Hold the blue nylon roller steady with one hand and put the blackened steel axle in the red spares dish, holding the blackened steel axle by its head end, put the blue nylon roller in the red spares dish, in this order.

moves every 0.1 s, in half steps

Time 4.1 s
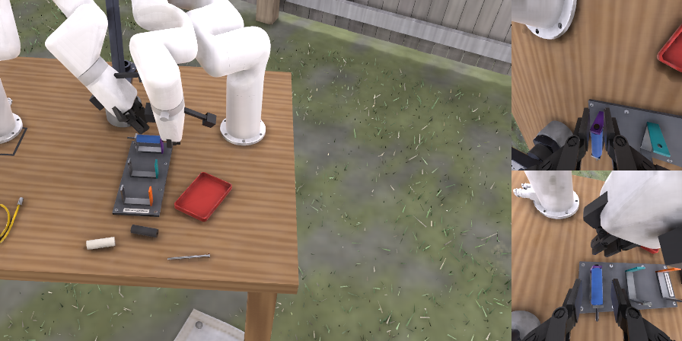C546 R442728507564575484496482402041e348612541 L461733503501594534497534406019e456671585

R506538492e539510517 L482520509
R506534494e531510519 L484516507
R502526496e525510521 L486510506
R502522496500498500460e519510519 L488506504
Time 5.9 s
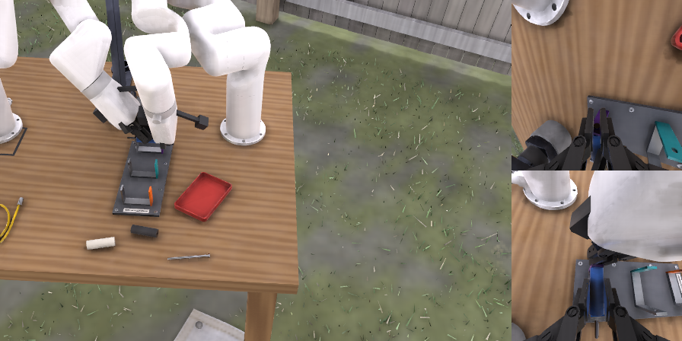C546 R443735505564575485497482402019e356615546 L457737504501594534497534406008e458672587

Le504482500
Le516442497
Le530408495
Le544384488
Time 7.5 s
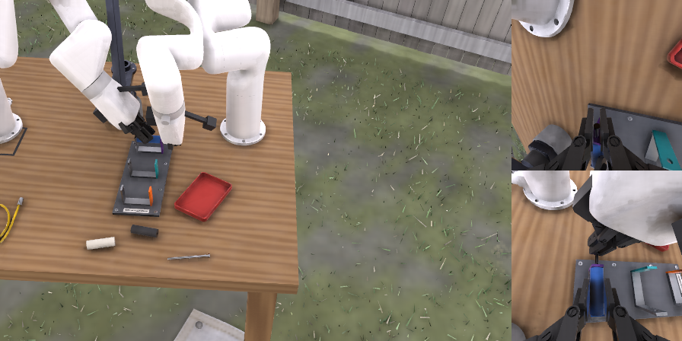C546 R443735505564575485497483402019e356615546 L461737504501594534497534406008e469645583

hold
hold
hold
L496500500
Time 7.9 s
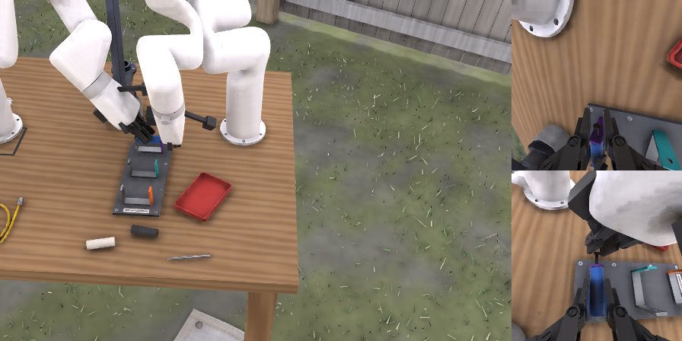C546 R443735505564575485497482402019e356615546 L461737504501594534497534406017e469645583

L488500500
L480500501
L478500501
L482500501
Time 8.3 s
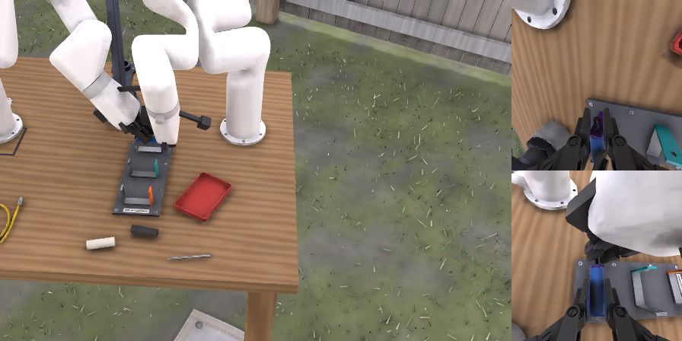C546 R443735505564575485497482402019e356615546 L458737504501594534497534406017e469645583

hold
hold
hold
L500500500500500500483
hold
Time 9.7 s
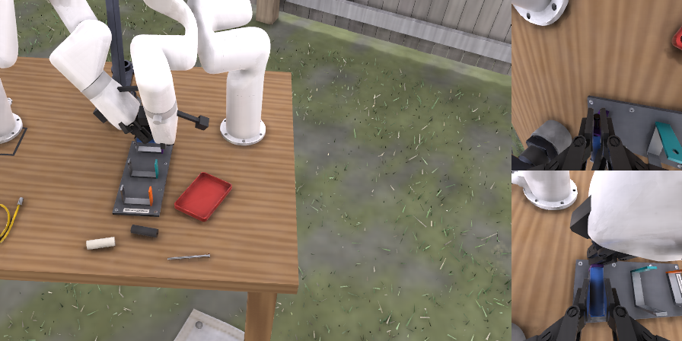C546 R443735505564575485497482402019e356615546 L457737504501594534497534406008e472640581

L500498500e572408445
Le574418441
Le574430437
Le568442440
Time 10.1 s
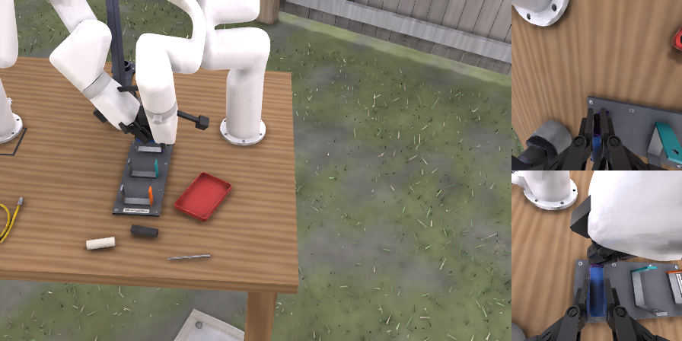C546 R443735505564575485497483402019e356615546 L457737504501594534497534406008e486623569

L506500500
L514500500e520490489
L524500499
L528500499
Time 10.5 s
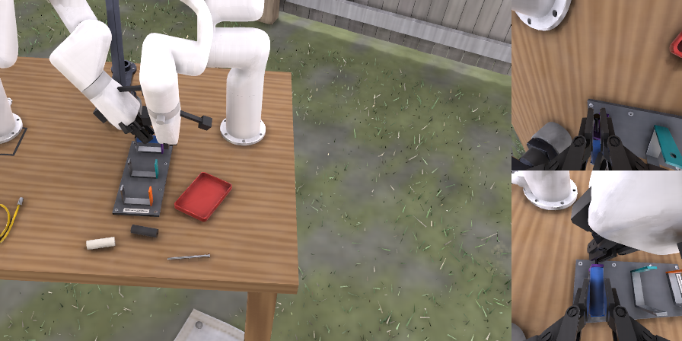C546 R443735505564575485497483402019e356615546 L459737504501594534497534406008e492619565

L528500499
L528500499
L530500501
L530500501
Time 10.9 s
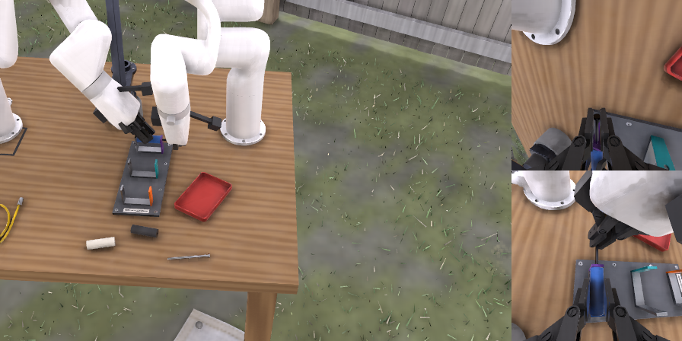C546 R443735506564575485497483402019e356615546 L465737504501594534497534406008e492621568

L530500499
L530500499
L528500499
L528500499
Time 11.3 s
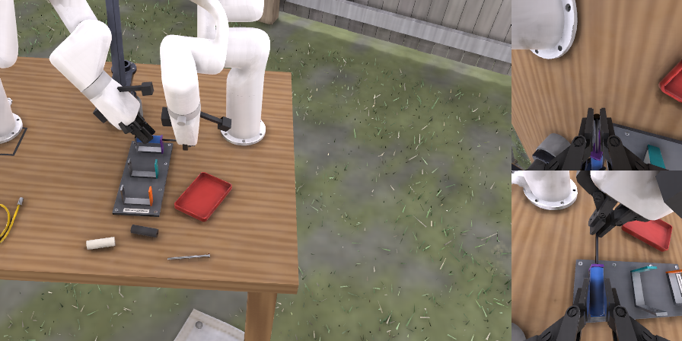C546 R443735505564575485497482402019e356615546 L471737503501594534497534406008e493622571

L528500499
L530500499
L530500501
L530500501
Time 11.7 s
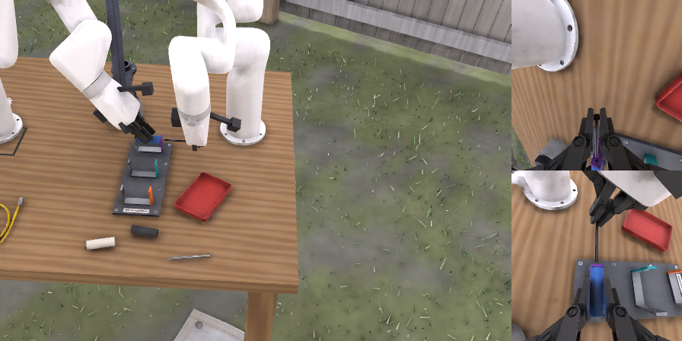C546 R443735505564575485497482402019e356615546 L477737503501594534497534406008e492624573

L528500497
L528500493
L524502487498492500500
L515502483494482498500e500502502
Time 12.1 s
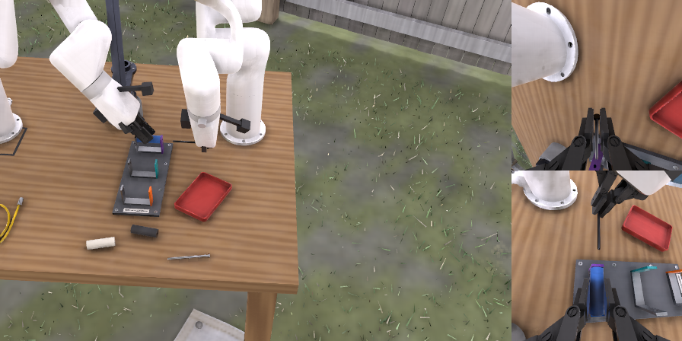C546 R443735505564575485497482402019e356615546 L482737502500594534499534406008e490624573

L511502478490472498500e508500504
L505502468486468498500e514498502
L503504464486464496500e514494496
L501506462484462497500e514492494
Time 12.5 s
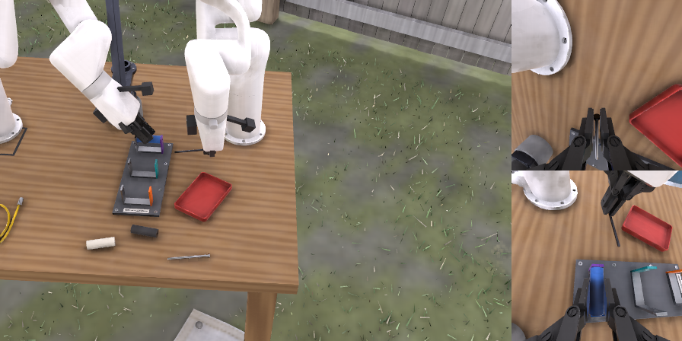C546 R443735505564575485497482402019e356615546 L484737496495597526519526405008e492624572

L499506460484462495500e512494494
L499504460484462495500e508494492
L499504460486462494500e508492490
L501504462486462492500e507488484
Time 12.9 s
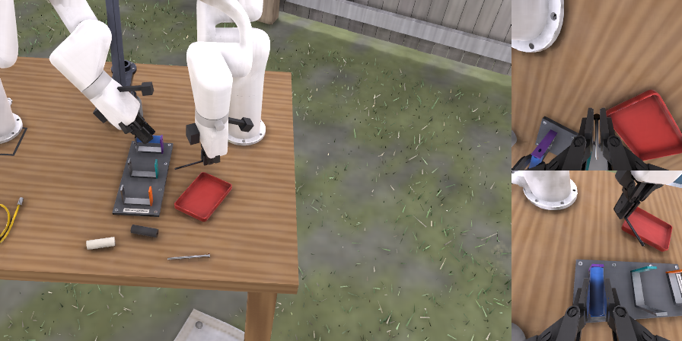C546 R443735505564575485497482402019e356615546 L483738489493599514544516412008e494622570

L501504462486462492500e501488482
L501504460486462491500e499488478
L501504462488464490500
L501504466490468490500
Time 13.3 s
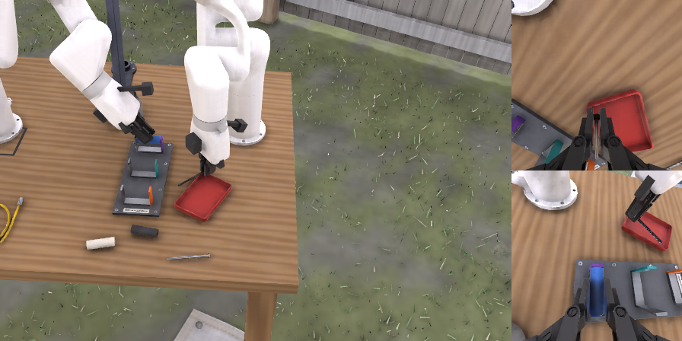C546 R443735505564575485497482402019e356615546 L484739482496600505564507423008e494619565

L501502476492476494500
L501502484494484496500e500494488
Le506494492
L500500498500496498500
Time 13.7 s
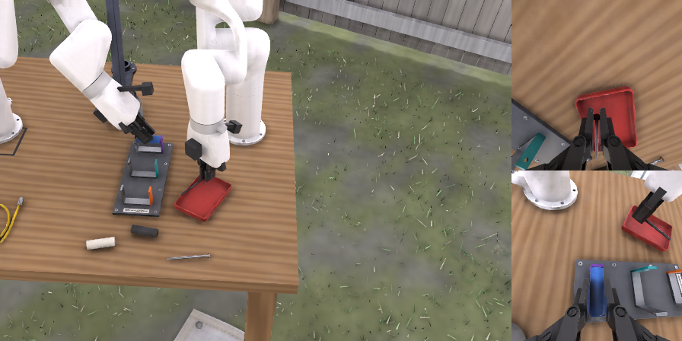C546 R443735505564575485497483402019e356615546 L484740477500600500575500434008e493617562

hold
L500500500500500500500
hold
hold
L500506500
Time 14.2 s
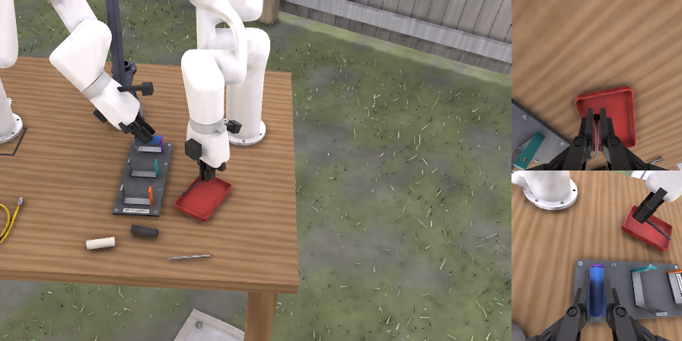C546 R443735505564575485497483402019e356615546 L484740477500600500576500435008e493617562

L500514498
L500522498e509482458
L500526498e514478447
L500526500e512482452
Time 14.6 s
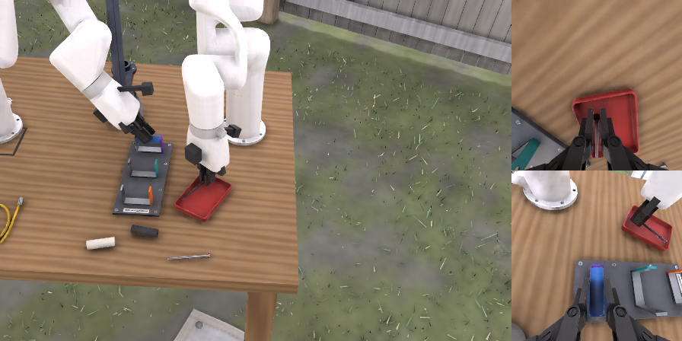C546 R443735505564575485497482402019e356615546 L484743477500600500576500435008e494614554

L500520500e507488464
L500512500
hold
hold
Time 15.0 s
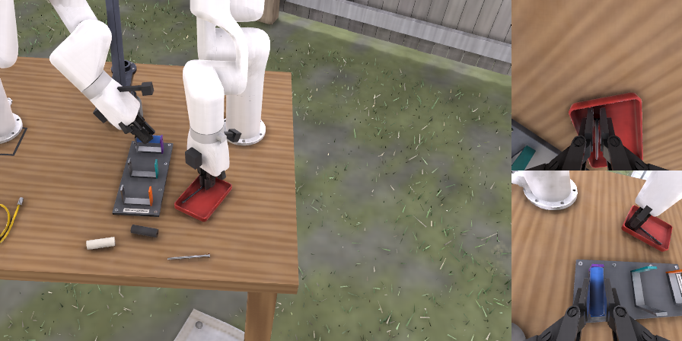C546 R443735505564575485497483402019e356615546 L484746477500600500576500435008e495612549

L500498500500500500510
L500498500500500500506
hold
hold
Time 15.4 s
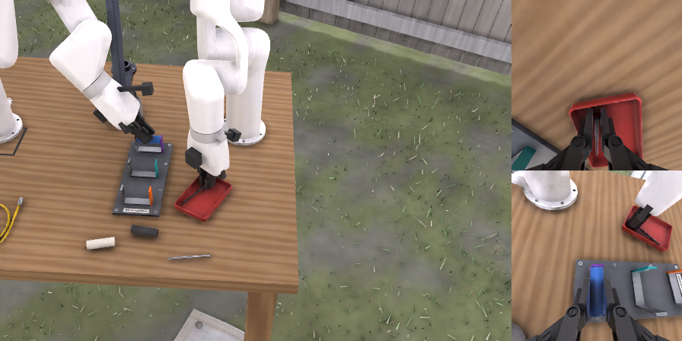C546 R443735505564575485497483402019e356615546 L484746477500600500576500435013e495613549

hold
hold
hold
L500492500
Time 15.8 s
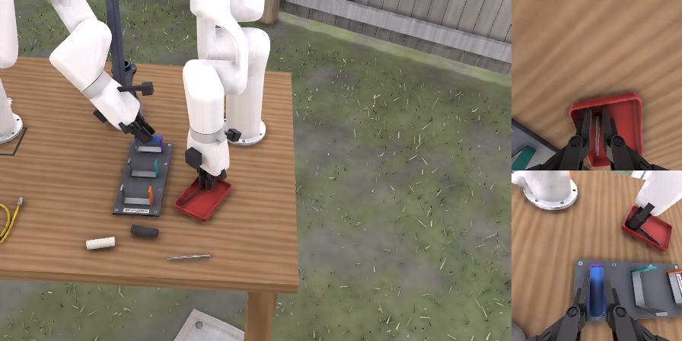C546 R443735505564575485497482402019e356615546 L484746477500600500576500435014e495613549

L500478500
L502458500
L510444502
L526442503
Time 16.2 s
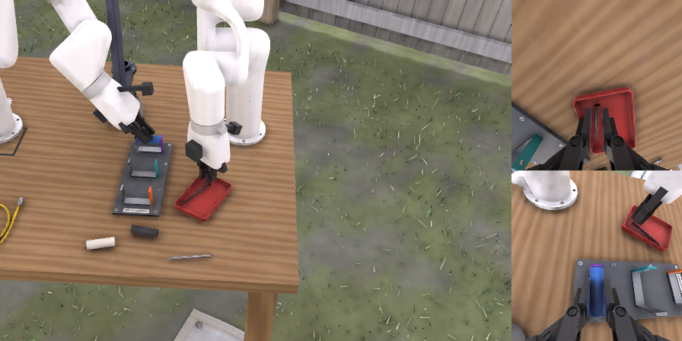C546 R443735505564575485497483402019e356615546 L484739477500600500576500434014e495617562

L546448506500498500540
L568456512502498500540
L583462515502500500540
L583466515502500498540
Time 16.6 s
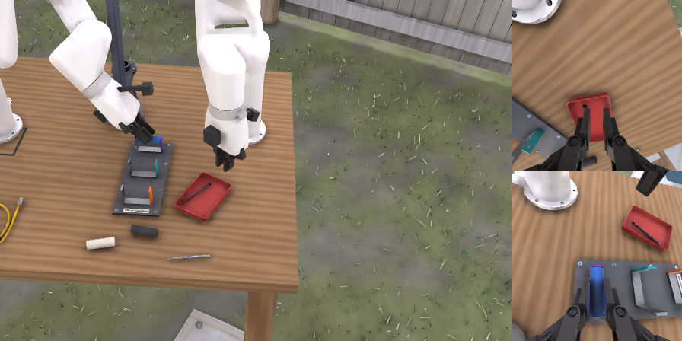C546 R443735505564575485497482402019e356615546 L496730478499600499576500435020e491627577

L575472513502500498540
L554480508502500498540
L534486505502500498540
L516494503502500498540
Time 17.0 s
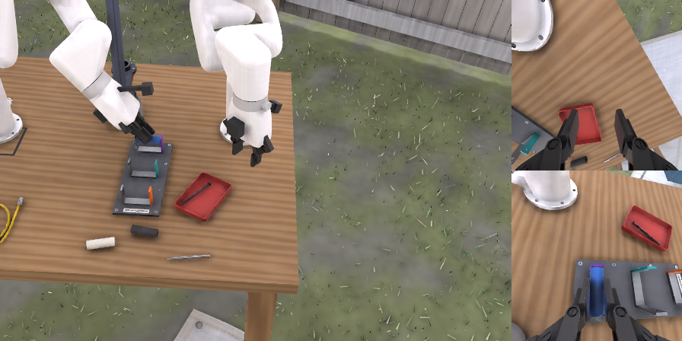C546 R443735505564575485497482402019e356615546 L507725480499600500576500435055e485632580

L508498502500500498534
L502500500
hold
hold
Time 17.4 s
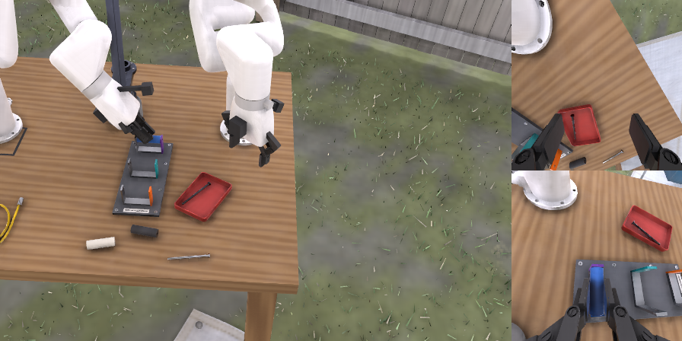C546 R443735505564575485497483402019e356615546 L508725480500600500576500435088e485632580

R500488500e490498498
R500476500e480494495
R500458500e466490487
R502450496500502500500e461488483
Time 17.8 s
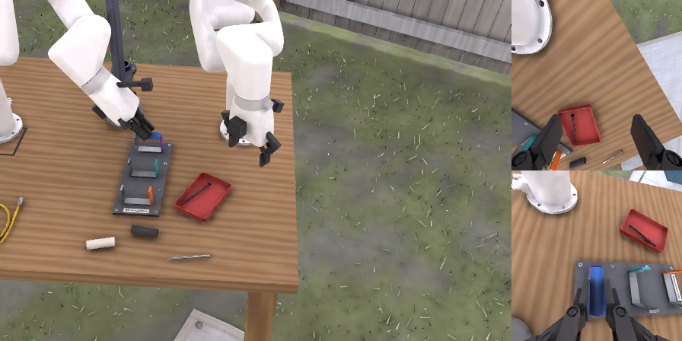C546 R443731506564575485498483402019e352614545 L508725480500600500576500435089e485632580

R515454479502506500500e483490477
R531468459504512500500
R548484436506518500500
R557496424508522500500
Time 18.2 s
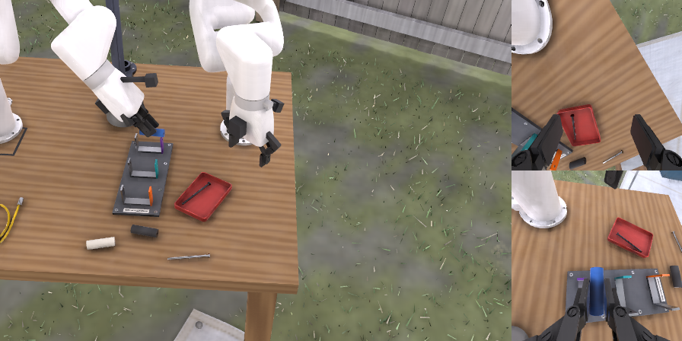C546 R448724498563576482490485402019e354613539 L508725480500600500576499435089e485632580

R563504416510524498500
R567510412508526498500
R567520412508526498500
R565528414508524498500
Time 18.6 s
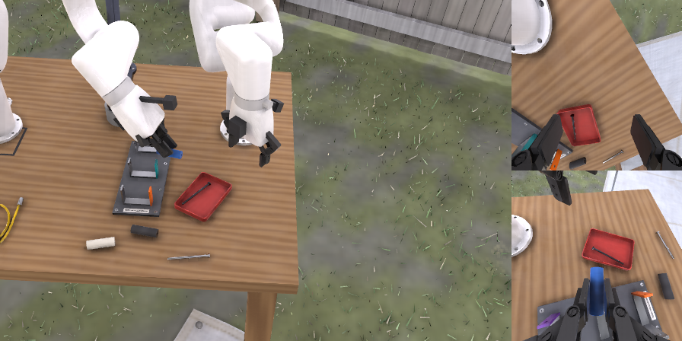C546 R461726481560576476474491404019e370617537 L508725480501600500576499435089e485632580

R561536412510524496500e590550497
R561538418508524496500e586554489
R555540424508522496500
R548540436506518498500
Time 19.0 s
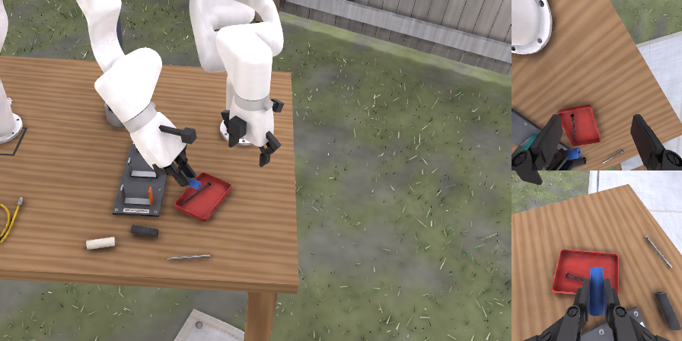C546 R473733465558577471458498409019e387628535 L508725480501600500576499435089e485632580

R532530451504512498500
R521520471502508498500
R512510488
hold
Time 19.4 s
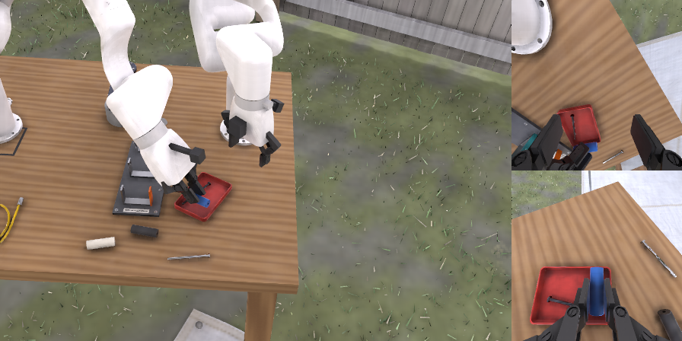C546 R478738458556577469452500412019e394634534 L508725480500600500576499435089e485632580

hold
hold
hold
R498506500
R498512498
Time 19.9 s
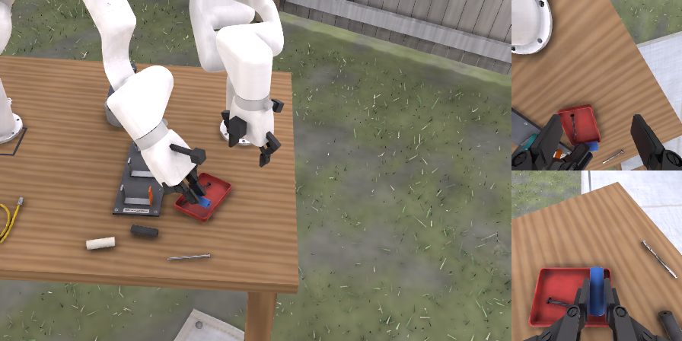C546 R478738457557576469452500412019e394634534 L508725480500600500576500435089e485632580

R498522498
R500526500
R498528502e512514502
R500518500
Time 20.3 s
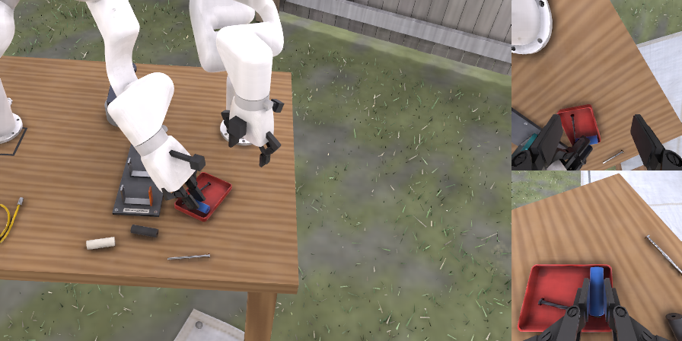C546 R478743457557576469452500412019e397638535 L508725480500600500576500435089e485632580

R500510498
hold
hold
R500498500500500500510
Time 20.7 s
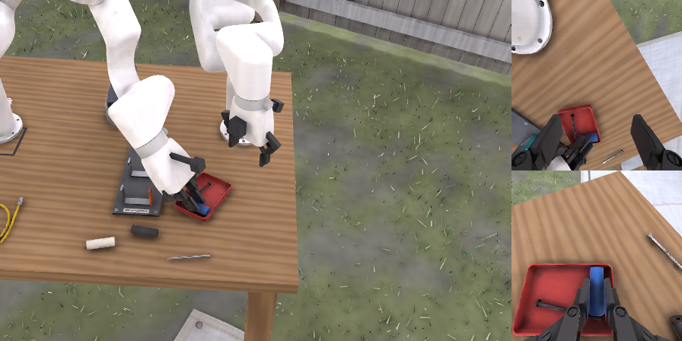C546 R478744457557576469452500412019e397638535 L508725480500600500576500435089e485632580

R500500500500500500507
hold
hold
R500498500
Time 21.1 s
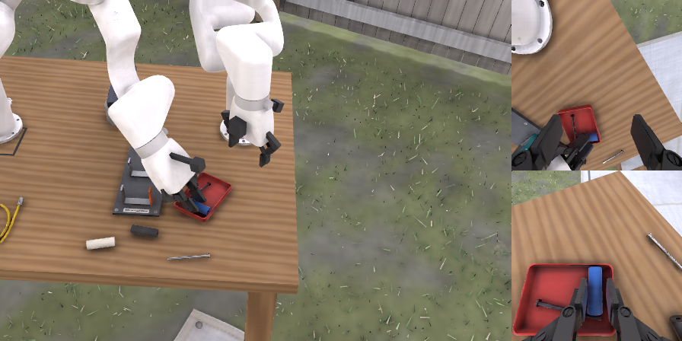C546 R478744457556576469452500412027e397638535 L508725480500600500576500435089e485632580

R500490500
R498478500
R496458502
R490442504
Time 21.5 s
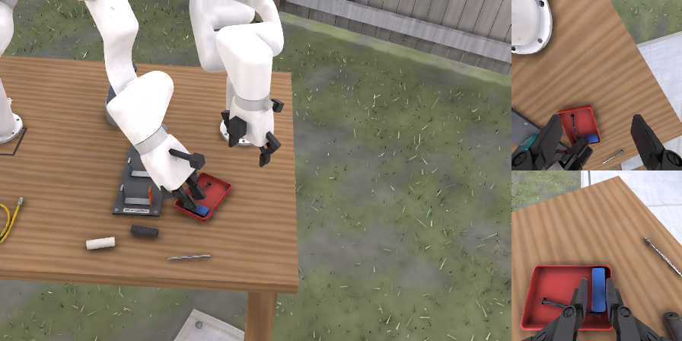C546 R477740457556576469452500412026e395635535 L508725480500600500576500435089e485632580

R476432513e445442484
R457436520502500500540
R447446524502500500540
R445456524500500500540
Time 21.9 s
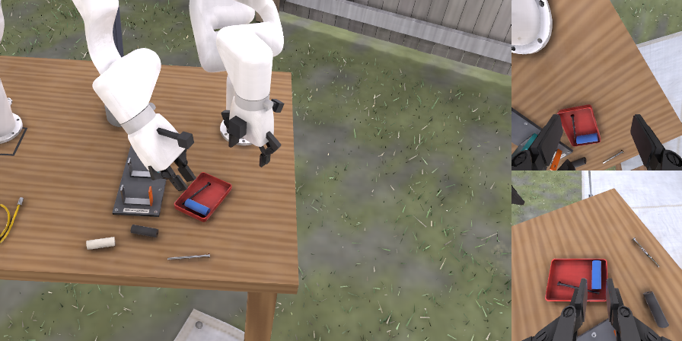C546 R470727461557576469452500412027e383624532 L508725480500600500576500435089e485632580

R459470519500500500540
R472482513500502502540
R486492506500500502540
R494498504500500500540
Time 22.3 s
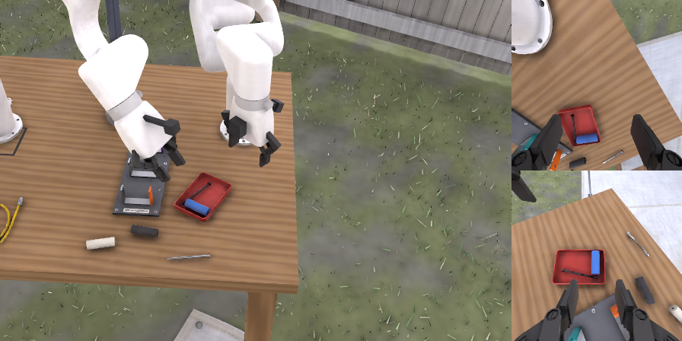C546 R464723464556577469452500412051e375619531 L508725480500600500576500435089e485632580

R498500498500500500534
hold
hold
hold
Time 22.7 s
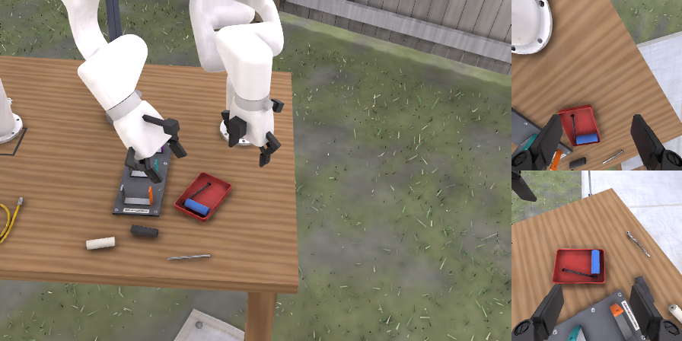C546 R464723464556577469452500412089e375619531 L508725480500600500576500435089e485632580

hold
hold
hold
hold
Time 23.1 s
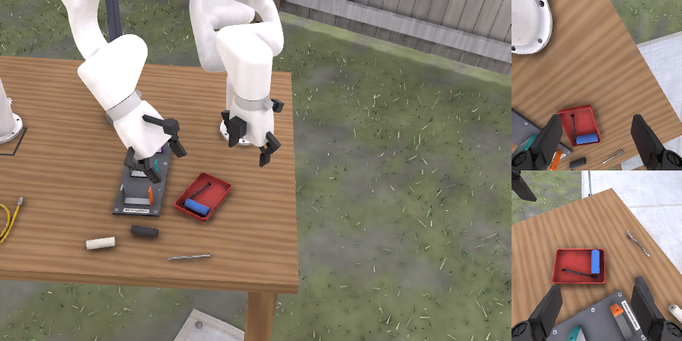C546 R464723464556577469452500412089e375619531 L508725480500600500576500435089e485632580

hold
hold
hold
hold
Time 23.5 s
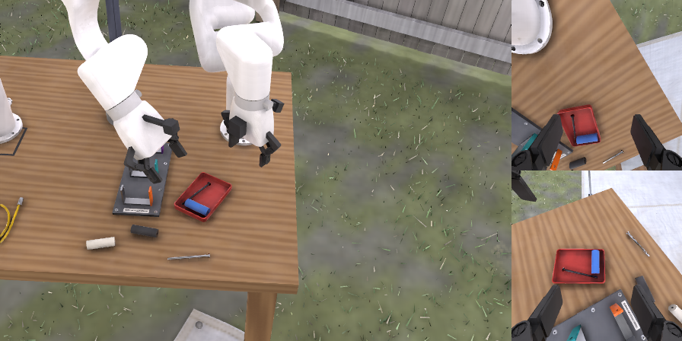C546 R464723464556577469452500412089e375619531 L508725480500600500576500435089e485632580

done
